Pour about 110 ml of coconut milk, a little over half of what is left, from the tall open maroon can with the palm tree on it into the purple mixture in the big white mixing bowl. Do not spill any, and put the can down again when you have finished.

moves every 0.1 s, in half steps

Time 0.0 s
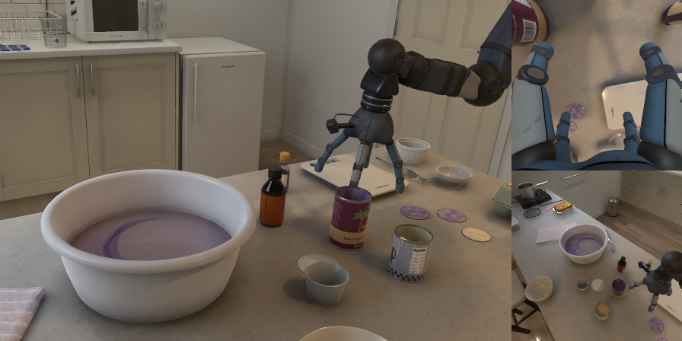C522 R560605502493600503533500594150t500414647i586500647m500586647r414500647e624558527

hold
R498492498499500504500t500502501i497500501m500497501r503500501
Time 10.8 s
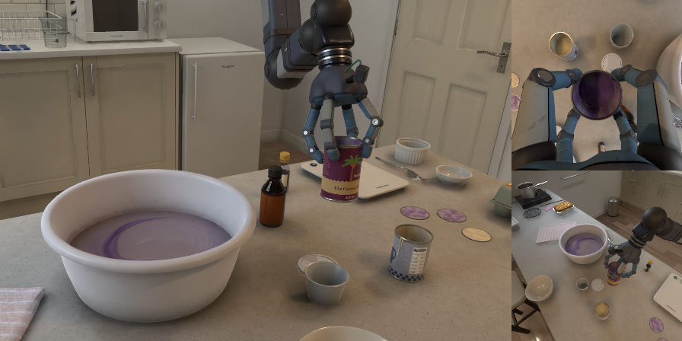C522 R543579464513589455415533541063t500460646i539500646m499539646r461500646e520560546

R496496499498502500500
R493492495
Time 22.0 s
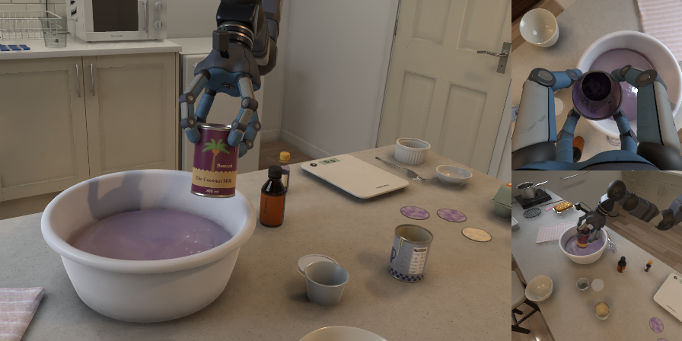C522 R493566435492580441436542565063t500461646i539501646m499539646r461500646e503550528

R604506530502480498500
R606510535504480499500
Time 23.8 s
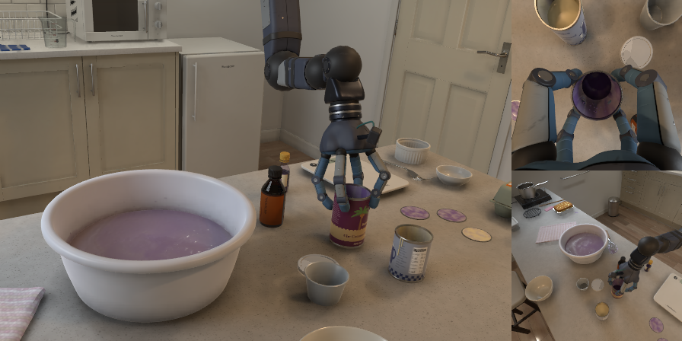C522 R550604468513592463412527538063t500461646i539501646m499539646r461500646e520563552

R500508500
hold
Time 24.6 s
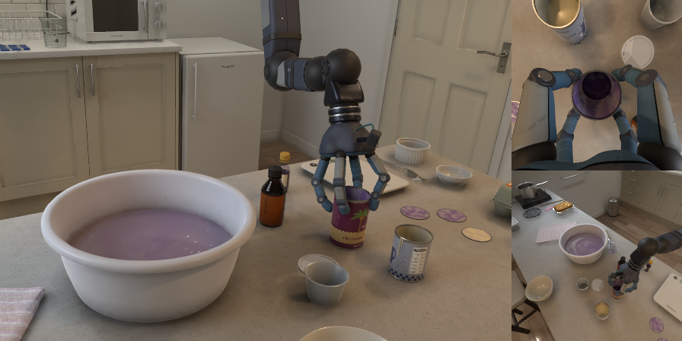C522 R550605468513592463412527538064t500460646i540501646m499540646r461500647e520563552

hold
Rt500499500m500501500r499500500
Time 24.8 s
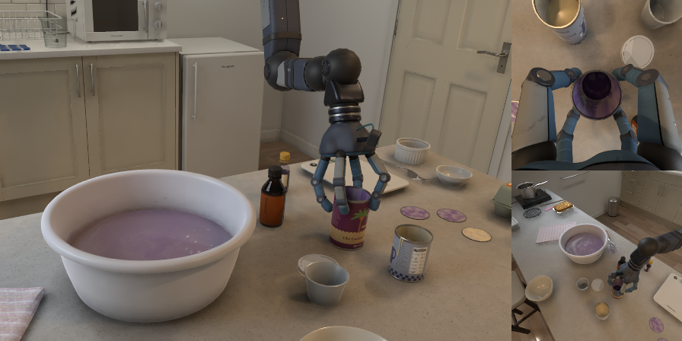C522 R550605468513592463412527538066t500459646i541501647m499541646r459500647e520563552

Ri501500500
Rt500497500i502500500m500503500r497500500
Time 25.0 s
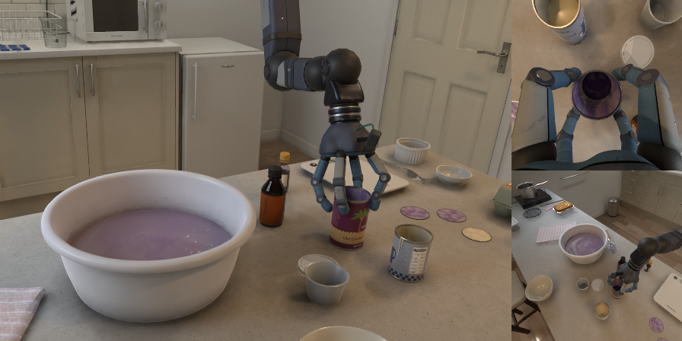C522 R550605468513592463412527538067t500458646i541501647m499542646r459500647e520563552

Rt500493500i508500500m500507500r492500500
Rt500492500
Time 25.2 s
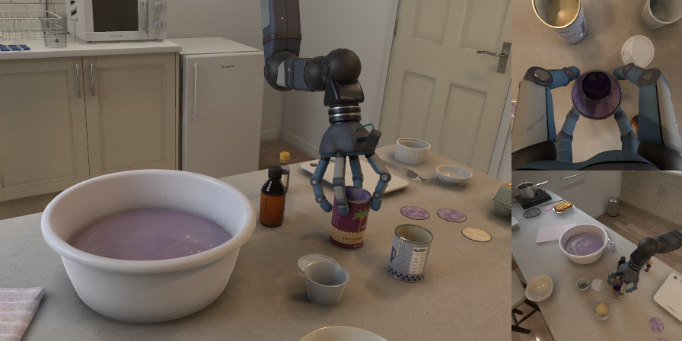C522 R550605468513592463412527538072t500456646i543501647m499544646r457500647e520563552

Rt500496500
Rm501502500r498500500
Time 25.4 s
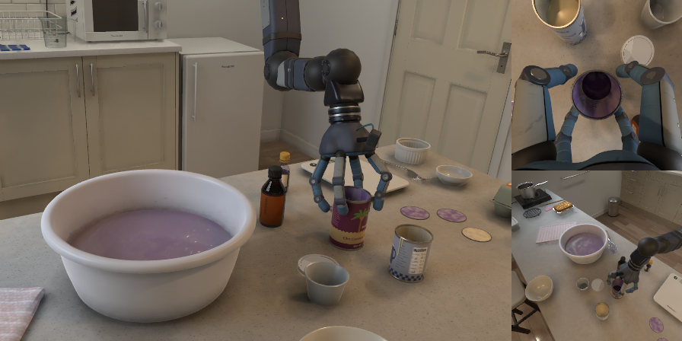C522 R550605468513592463412527538080t500451646i548501647m499548646r452500647e520563552

hold
Rt500498500i502499500m501502500r498500500
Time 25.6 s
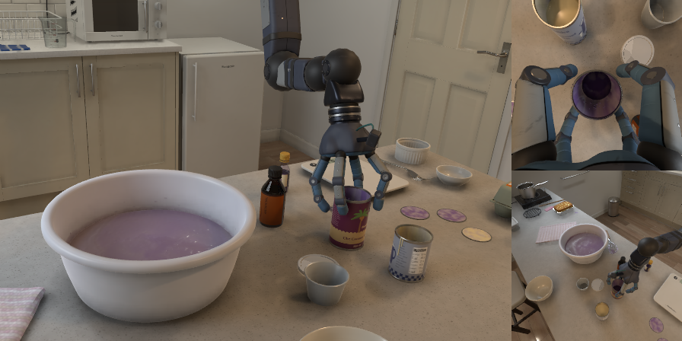C522 R550605468513592463412527538080t500451646i549501646m500548646r452500647e520563552

R500494502m500503500
R499486504496500497500m500502500
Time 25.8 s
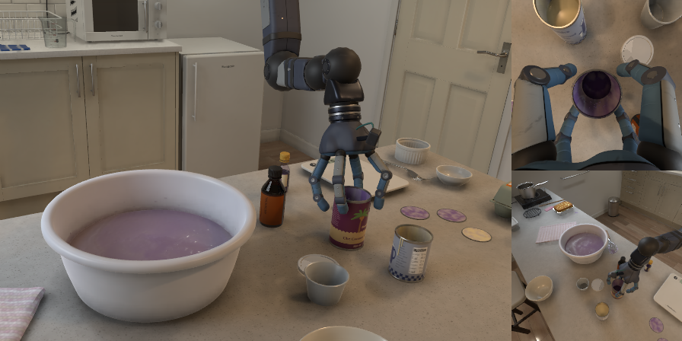C522 R550604468513592463412528538083t500450646i550500646m500549646r451500647e520563552

R496472510489500496500t500496500i504500500m500505500r495500500
R495460515483500493500t500499500i502500500m500502500r498500500
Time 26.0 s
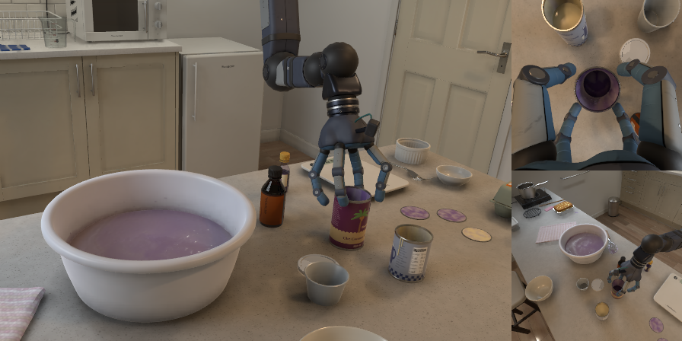C522 R550600469515590458412531536087t500448646i551500647m500551646r449500647e519564555

R490454523477500492500t500496500i505500500m500505500r495500500
R491452531473500491500t500499500i502500500m500502500r499500500
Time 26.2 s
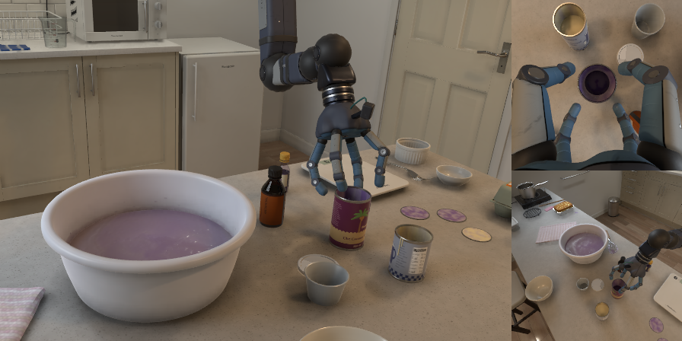C522 R549595472518585450413538533090t500447646i553500647m500553646r447500647e518566560

R486456536469500489500t500495500i505500500m500505500r495500500
R486456536468500488500t500499500i501500500m500501500r499500500
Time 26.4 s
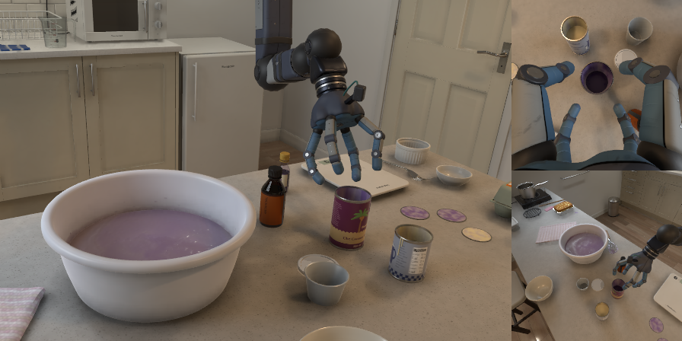C522 R548590476521578441415545528094t500445646i555500647m500555647r445500647e515567568

R485458538468500488500t500496500i504500500m500504500r495500500
R488458534469500489500t500499500i501500500m500501500r498500500
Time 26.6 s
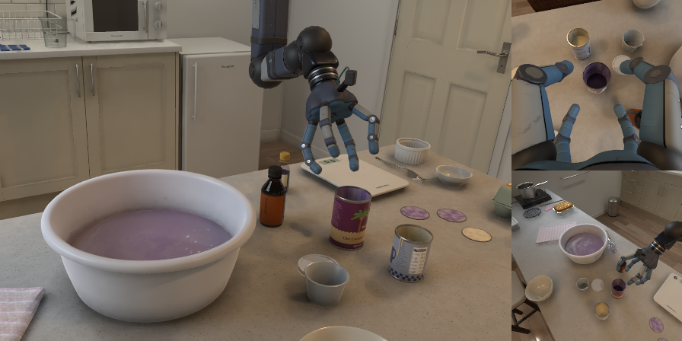C522 R546585479524569432417551522096t500444646i556500647m500556647r444500647e511568578

R492470525477500492500t500495500i505500500m500505500r495500500
R496482513485500495500t500493500i507500500m500507500r493500500
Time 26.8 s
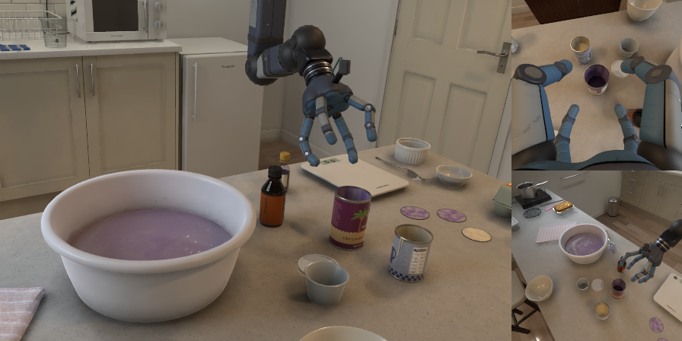C522 R546582481526563427418555518100t500442646i558500647m500558647r442500647e509568585

R499492506t500493500i507500500m500507500
R500498502
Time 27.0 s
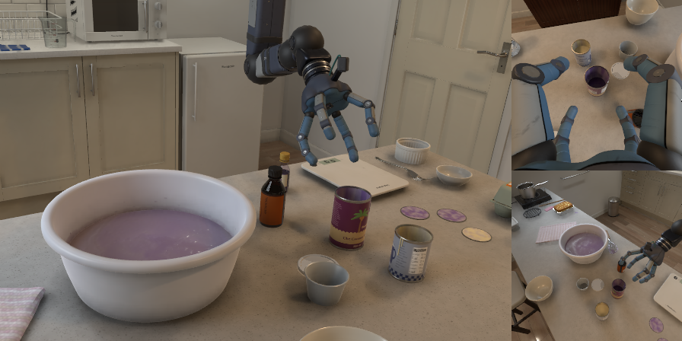C522 R545581482526562426419556517109t500437646i562500647m500562647r437500647e508568587

hold
Rr499500500
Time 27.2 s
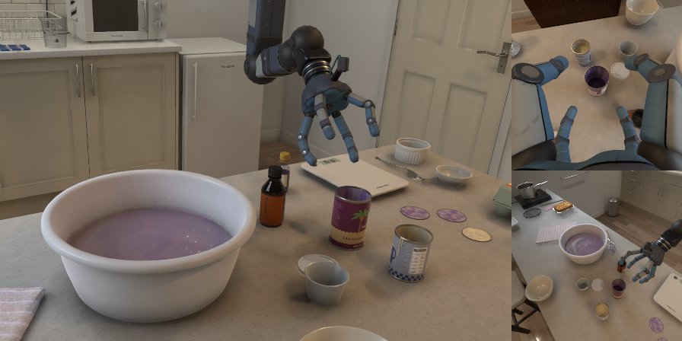C522 R545581482526562426419556517111t500436646i563500647m500563647r437500647e508568587

hold
hold
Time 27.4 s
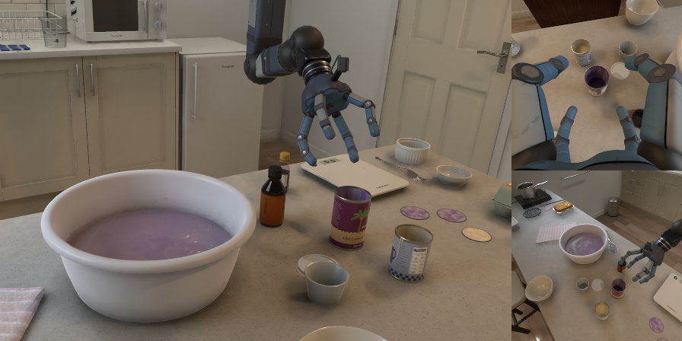C522 R545581482526562426419556517111t500436646i563500647m500563647r436500647e508568587

hold
hold
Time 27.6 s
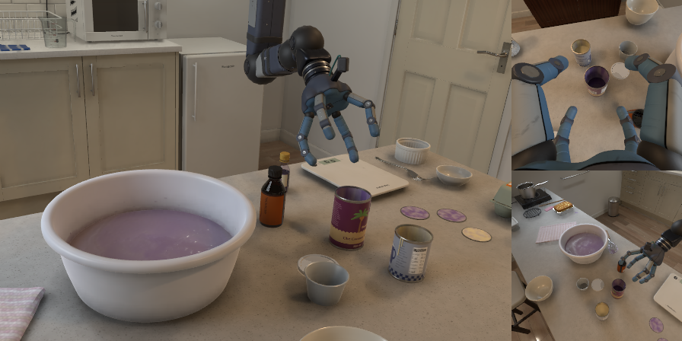C522 R545581482526562426419556517111t500436646i563500647m500564647r436500647e508568587

hold
hold
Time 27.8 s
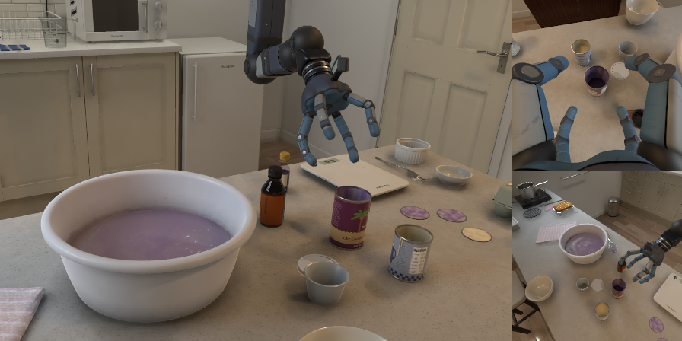C522 R545581482526562426419556518111t500436646i563500647m500564647r436500647e508568587

hold
hold
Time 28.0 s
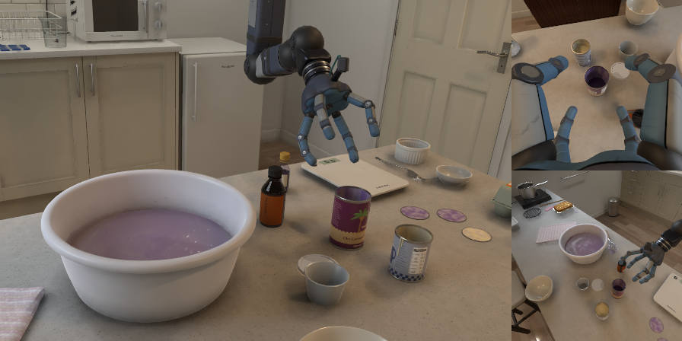C522 R545581482526562426419556518111t500436646i563500647m500564647r436500647e508568587

hold
hold
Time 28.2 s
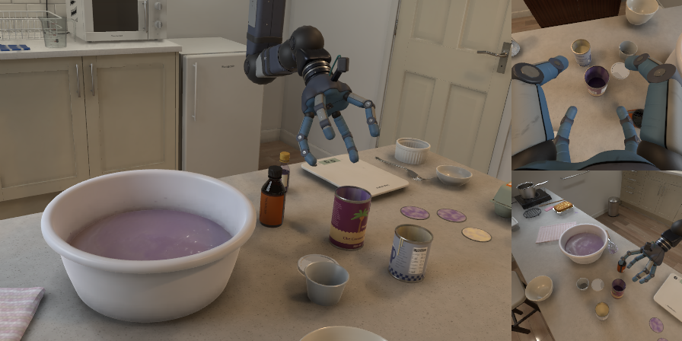C522 R545581482526562426419556518111t500436646i563500647m500564647r436500647e508568587

hold
hold
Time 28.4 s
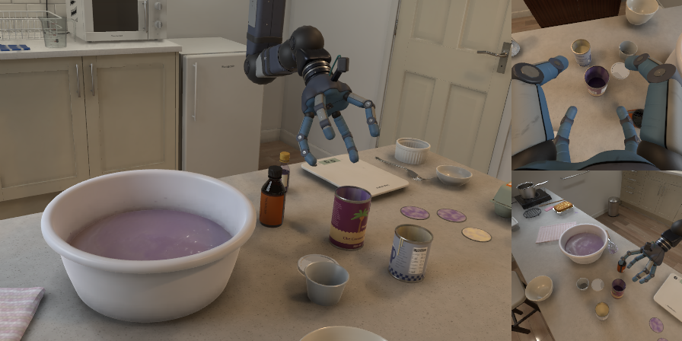C522 R545581482526562426419556518111t500436646i563500647m500564647r436500647e508568587

done
